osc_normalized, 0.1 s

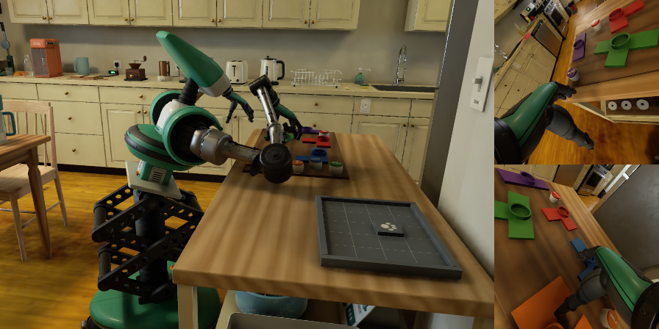R 461 -156 941, 0 0 -100, 100 0 0, 96, tips 15 -12 123, 23 106 124, 6 106 125, -10 40 66, -21 39 60. L 426 251 924, 0 0 -100, -100 0 0, 96, tips 15 12 123, 21 -106 124, 4 -106 125, -12 -107 122, -28 -104 102. Base. Camera -126 -1394 1284, 32 89 -32, 94 -33 2

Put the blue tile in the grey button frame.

[0.000, 0.000, 0.000, 0.000, 0.000, 0.000, -1.00, 0.000, 0.000, 0.000, 0.000, 0.000, 0.000, 0.000, 0.000, 0.000, 0.000, 0.000, 0.000, 0.000, 0.000, 0.000, 0.000, 0.000, 0.000, 0.000, 0.000, 0.000, -1.00, 0.000, 0.000, 0.000, 0.000, 0.000, 0.000, 0.000, 0.000, 0.000, 0.000, 0.000, 0.000, 0.000, 0.000, 0.000, 0.011, -0.017, 0.010]
